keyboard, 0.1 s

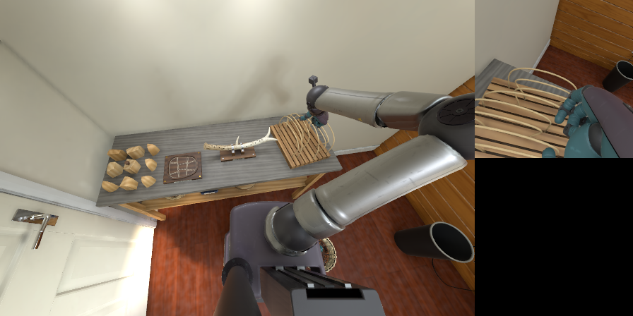R 343 574 541, -21 93 30, 97 18 14, 22, tips 16 19 107, 17 68 108, 6 43 75, -10 40 66, -21 39 60. Base. Head 0 60. Camera 864, 0 87 50, 100 0 0

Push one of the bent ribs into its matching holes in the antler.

> d14 f11 w12 q1 l2 x11 thumb 0 4 0 index -1 -2 0
